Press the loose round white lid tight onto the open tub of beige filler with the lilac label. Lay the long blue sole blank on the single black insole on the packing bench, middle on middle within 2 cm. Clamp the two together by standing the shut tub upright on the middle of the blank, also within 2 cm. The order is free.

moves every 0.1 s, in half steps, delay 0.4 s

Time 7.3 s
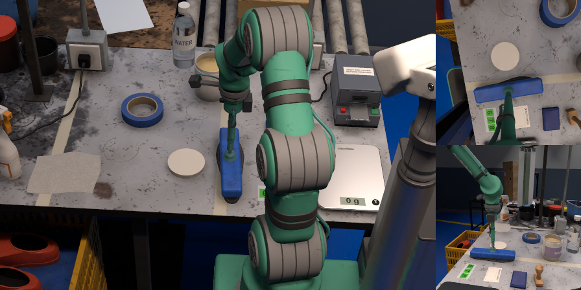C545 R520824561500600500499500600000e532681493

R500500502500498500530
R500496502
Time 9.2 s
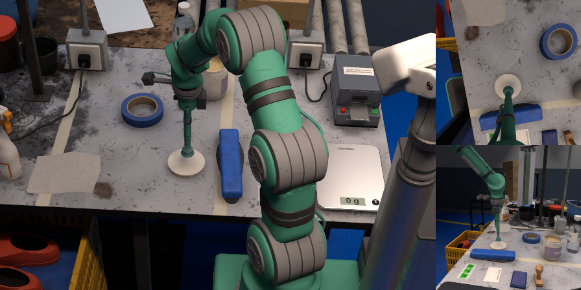C545 R493823563500600503499497600040e520683494

hold
hold
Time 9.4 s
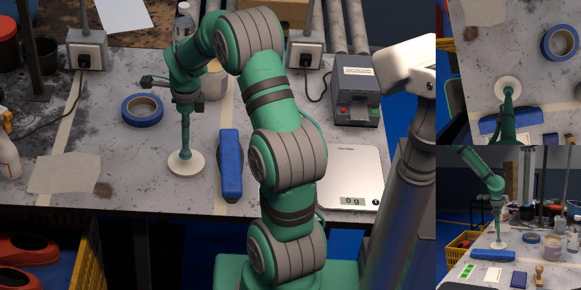C545 R492825563500600504499496600040e520684494

hold
R500498498
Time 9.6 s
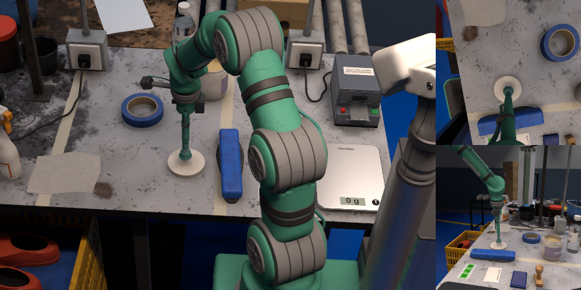C545 R492825563500600504499496600040e520684494

hold
R500496498
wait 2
R500514500
R502528498
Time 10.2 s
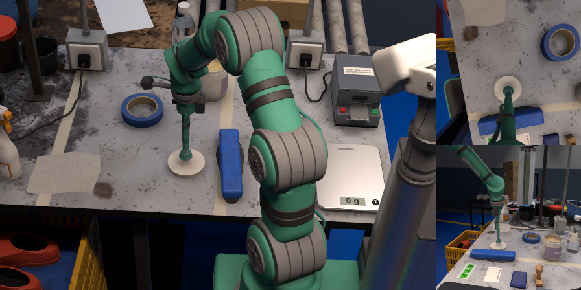C545 R492825563499600504499496600040e520684494

R502528498
R500516498502500500460
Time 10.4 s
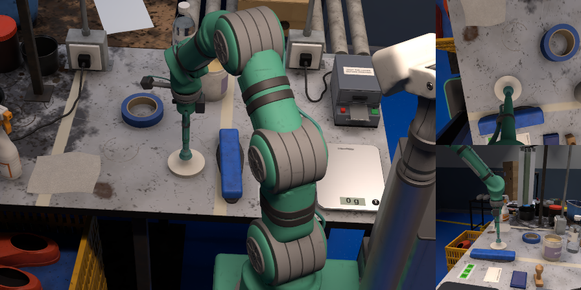C545 R492825563499600504499496600040e520684494

R500508500
R500504500
